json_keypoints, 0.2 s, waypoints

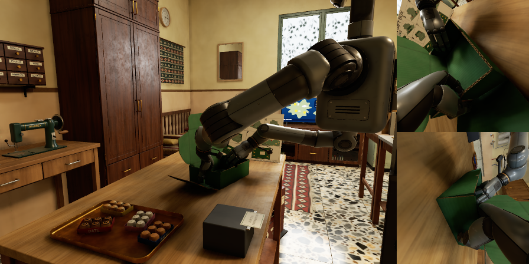R 584 -169 34, 65 -1 -76, 5 100 2, 11, tips 17 43 123, 26 70 125, 6 69 124, -15 69 121. L 595 81 26, 31 26 -91, -21 96 20, 21, tips 21 -36 124, 24 -48 115, 6 -99 125, -16 -81 121. Camera -71 909 400, 62 -77 -15, -78 -63 -1
{"right": {"points": [505.5, -167.1, 125.2, 583.2, -184.0, 34.0, 584.6, -153.2, 34.7], "thumb": [17.3, 42.5, 122.5], "index": [25.7, 70.4, 124.6], "middle": [5.6, 69.4, 124.1], "ring": [-14.6, 69.2, 120.8]}, "left": {"points": [557.9, 49.7, 135.9, 590.9, 100.1, 30.1, 599.6, 60.9, 22.0], "thumb": [21.5, -35.9, 124.1], "index": [23.8, -48.2, 115.2], "middle": [5.6, -98.6, 125.1], "ring": [-15.7, -81.3, 121.1]}}

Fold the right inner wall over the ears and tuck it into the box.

{"right": {"points": [523.2, -165.1, 135.8, 585.5, -183.3, 33.8, 587.3, -153.1, 33.9], "thumb": [17.4, 43.0, 122.4], "index": [25.4, 70.4, 124.6], "middle": [5.6, 69.1, 124.1], "ring": [-14.6, 68.5, 120.7]}, "left": {"points": [558.9, 48.8, 126.2, 591.3, 94.6, 19.3, 596.8, 69.7, 13.4], "thumb": [25.2, -55.9, 116.1], "index": [22.8, -37.7, 108.9], "middle": [5.6, -105.9, 125.3], "ring": [-15.3, -81.1, 121.1]}}
